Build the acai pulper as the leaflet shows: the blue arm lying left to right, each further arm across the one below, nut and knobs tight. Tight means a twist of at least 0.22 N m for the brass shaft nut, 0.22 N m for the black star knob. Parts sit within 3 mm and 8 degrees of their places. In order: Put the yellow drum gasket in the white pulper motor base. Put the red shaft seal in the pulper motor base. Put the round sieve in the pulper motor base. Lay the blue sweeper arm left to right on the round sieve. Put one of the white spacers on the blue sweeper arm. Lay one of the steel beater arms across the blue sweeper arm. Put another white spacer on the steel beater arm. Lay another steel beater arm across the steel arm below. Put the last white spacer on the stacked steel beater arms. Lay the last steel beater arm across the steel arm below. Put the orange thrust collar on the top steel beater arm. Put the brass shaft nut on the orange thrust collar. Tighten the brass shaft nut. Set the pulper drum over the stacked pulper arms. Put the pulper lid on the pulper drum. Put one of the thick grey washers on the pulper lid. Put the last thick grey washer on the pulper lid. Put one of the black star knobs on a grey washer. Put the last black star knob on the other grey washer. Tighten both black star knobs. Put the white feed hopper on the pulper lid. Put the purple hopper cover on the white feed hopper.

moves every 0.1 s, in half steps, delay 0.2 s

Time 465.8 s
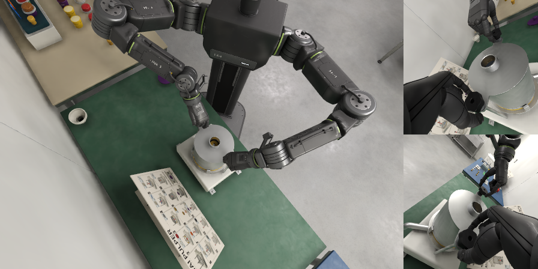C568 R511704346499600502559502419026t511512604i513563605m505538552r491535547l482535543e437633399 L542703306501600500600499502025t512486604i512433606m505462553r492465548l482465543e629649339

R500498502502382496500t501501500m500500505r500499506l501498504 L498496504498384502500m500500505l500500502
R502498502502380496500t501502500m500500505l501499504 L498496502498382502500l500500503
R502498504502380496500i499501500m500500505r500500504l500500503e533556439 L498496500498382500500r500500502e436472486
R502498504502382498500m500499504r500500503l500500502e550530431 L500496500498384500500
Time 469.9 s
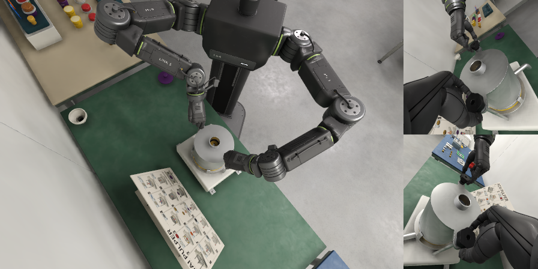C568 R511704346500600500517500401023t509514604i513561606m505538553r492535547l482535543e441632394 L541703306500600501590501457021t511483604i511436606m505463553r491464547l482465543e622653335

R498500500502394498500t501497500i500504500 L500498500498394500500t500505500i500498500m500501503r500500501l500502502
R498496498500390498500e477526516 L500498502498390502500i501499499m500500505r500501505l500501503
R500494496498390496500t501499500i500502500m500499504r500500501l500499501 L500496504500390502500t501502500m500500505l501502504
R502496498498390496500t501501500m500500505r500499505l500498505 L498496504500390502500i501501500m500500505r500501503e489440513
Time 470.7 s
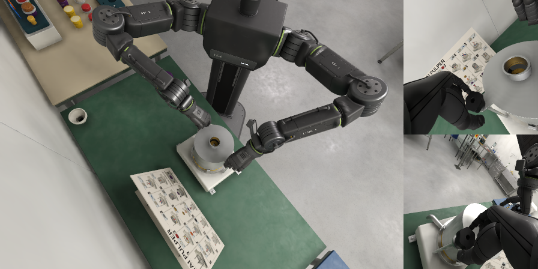C568 R511704346498600500598501479028t511512604i513566605m505538558r492534551l482533546e435647395 L542704306501600501573498568027t512488604i513433605m505463561r492466552l482467547e627635341

R502498502500408498500 L498496502496408500500l500500501
R502498502500446498500r500500502l500500501 Ll500500501
Rl500500501 Lr500500501l500500501
Rl500500501 L502498504500494498500
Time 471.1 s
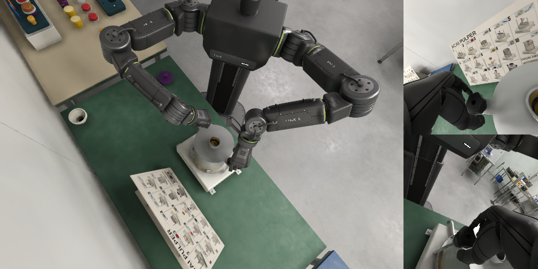C568 R511704345500600500591500540027t512512604i513566605m505537562r492534553l482532548e441651386 L541703306499600500520500598027t512488604i513433605m505463562r492466554l482467548e617632339

Rr500500502l500500501 Lr500501501l501500501
L500500502
R500500502500502500500t501504500i500496500 L500500502500502500500t500496500i500504500
R500500502500508500500t501505500i500495500 L500500502500508500500t500495500i500505500
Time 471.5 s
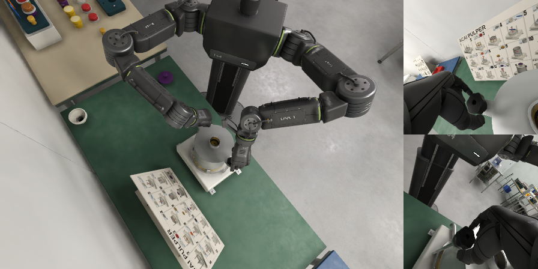C568 R511703346500600500589500545027t512512604i513566605m505537563r492534555l482532549e442651386 L542703306500600500514500599027t512488604i513433605m505463562r492466555l482467549e616632339

R500500504500516500500i500495500 L500498502500516500500t500495500i500505500
R500498504500526500500t500504500i500495500 L500498502500526500500t500501500i500505500
R500498502500542502500t501500500i500499500e482486524 L500498502500542500500t500501500i500505500e533504507
R500498502500570502500t501507499i501493499m500500499r500500499l500501500 L500500502500570500500t500496499
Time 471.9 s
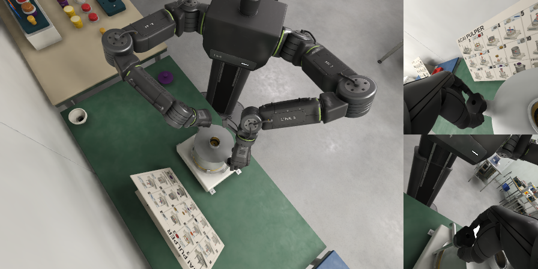C568 R511704346500600500592500540022t512515604i513562605m505537563r492534556l482532550e440651387 L541703306500600500520500598022t513485604i513437605m505463562r492467556l482467550e618633339

R500500502500596500500t502514497i501486497m500500497r500500497l500501498e467462553 L500500504500596500500t500491499i501508498m500500498r500500498l500500498
R500500504498610500500t502519496i502482495l501500498 L501500506500610502500t501490499i502510498m500500497
R500498504498614500500m500500497l501500498 L502498504500614502500t500490498i502512497r500500497
R500498504498610500500t504519495i502483495m500500497r500500498l501500498e505408538 L502496502500610504500t500490498i502515497m500500497l501500498
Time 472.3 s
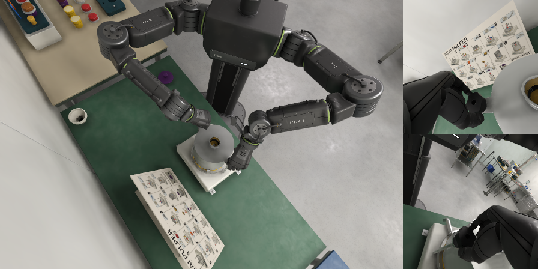C568 R511704345499600501600501498019t511516604i513560605m505537561r492534554l482533549e435645395 L541704306501600501559499581020t513483604i512438605m505463561r492467555l482467549e626635341

R501498506498606498500r500500498e520412524 L500496502498606504500t501489498i503518496m500500497r500500498
R503498508498606498500i502484496m500500497r500500498l500500498e519438510 L500496502498606504500t501488498i503520495r500500498l500500498
R505496508498608498500t505519496r499500498l500500498e517476492 L502496504500610504500t501486497i503521495m500500497r500500498l500500498
R504496504498612498500e522496472 L503496506502614502500r500500498
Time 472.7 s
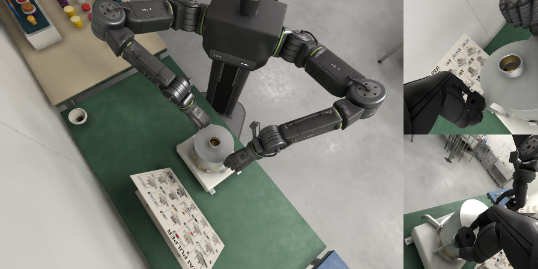C568 R511704345498600501583502444019t511517604i513559605m505537558r492534552l483533546e436634399 L541704306501600500593499537019t513482604i512437605m505463558r492467553l483467547e630641341

R506496501496614498500t507518496i502482495m500500498r500500498l500501498 L503496506502614502500i503520495m500500498r500500498l500499498
R508496501496586500500 L503496506502588504500t500487497i503519495m500500498r500500498
R508496501496550500500 L505496506502550504500
Rt508519496i503484496m500501498r500501498l500501499 Li502520495m500499498r500499498l500499499
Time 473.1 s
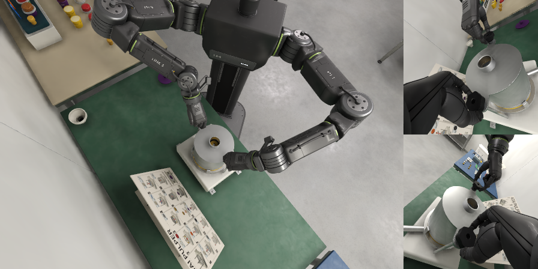C568 R510704346500600502525501403019t509517604i513559605m505537555r492534549l482534544e441631395 L541704306501600500594499465018t513481604i513437606m505463555r492467550l482466544e623653335

hold
R508496501
hold
R504498502t509520496r499501499 L506498501
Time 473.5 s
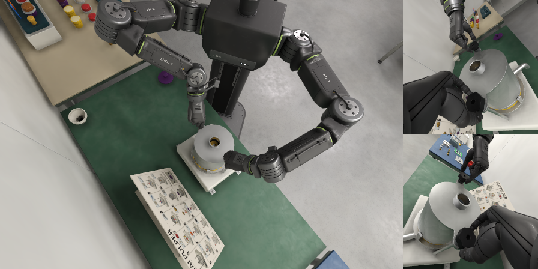C568 R510704346501600500511500401020t509516604i513559605m505538553r492535547l482535543e442631394 L541704306500600500588501452019t512482604i512438605m505462553r492466548l482465543e621654335

Lr500499499
hold
hold
R508498501
R508498501500498500500t504510498i500492498 L506498503500498500500t501493498i501510498
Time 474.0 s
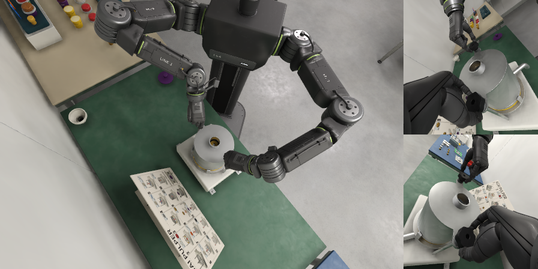C568 R510704346500600500511500401020t511516604i513559605m505538553r491536547l482535543e442631394 L541704306500600500588501452019t512482604i512438605m505462552r492465547l482465543e621654335

R510498501500494502500t499500500i500500501 L506498503500494500500t499500500i500501500
R510498501500484502500t500499500i500501500 L506496503500484500500t500501500i500499500
R510498501498472502500t501499500i501501500 L506496503500472500500t500502500i500499500
R506498501500450500500t502499500i501502499 L504498504500450500500t501502500i501499500
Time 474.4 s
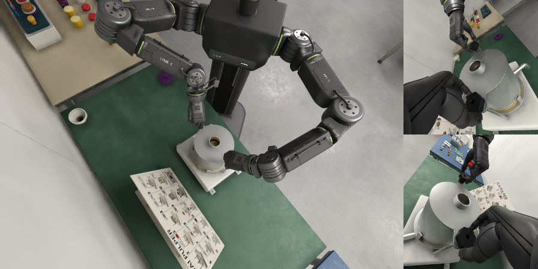C568 R510704346500600501513501401022t510515604i512561606m505538553r491536547l482535543e442631394 L541704306500600500589501454021t511483604i511436606m505462552r492465547l482465543e621654335

R502500502500422500500t502498500e477500534 L502498502500420498500t500503500i500499500e544468518
R498500502502400500500t502497500i500505500m500499504r500500502l500500502 L500498502500400500500t500504500i500498499
R500498500500392498500t502497500m500500505r500499503l500499503e478514522 L500498502500390500500
R500496498498390496500t501500500i499503500m500500505r500498506l500498505e470566505 L500498504500390502500
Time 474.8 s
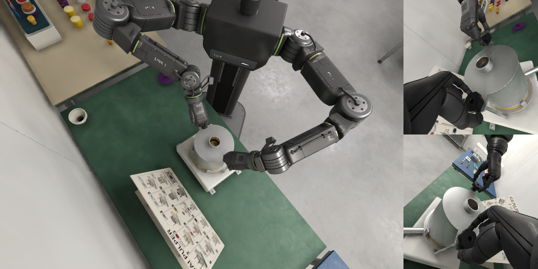C568 R511704346499600502552502415026t511512604i513563605m505538553r491536547l482535543e438631399 L542704306501600500600499493026t511486604i512433606m505462552r492465547l482465543e628649338

R500496498498388496500t501501500m500500505 L500496504500388502500e497436516
R498498500500384496500m500499504l500500503 L496496504498386502500i501501500m500501502r500500501l500500501
R500498502502380496500m500499504r500500502l501500501 L496496504498384502500t501500500m500501506r500501503l500501503
R502498504502380496500l501500501 L498496502498382500500m500501507r500501506
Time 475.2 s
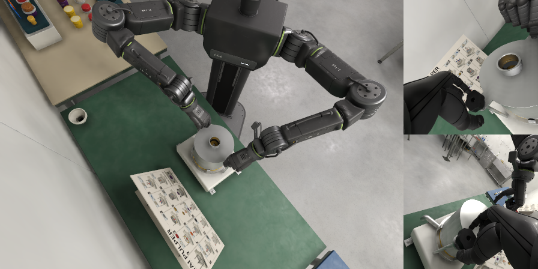C568 R511704346498600500593502464028t512511604i513566605m505537560r491534553l481533548e434642398 L542704306501600501583498556028t511488604i512432605m505462553r492465547l482465543e629639341

R504498504502380498500r500500502l501500501e542544434 L500498500498380500500m500501506l500502504
R504498504502394498500l500500501 L500498500496394500500m500500504l500500503
R502498502502430498500l500500501 L500496502496430500500m500500503r500500502
Lr500500503l501500502
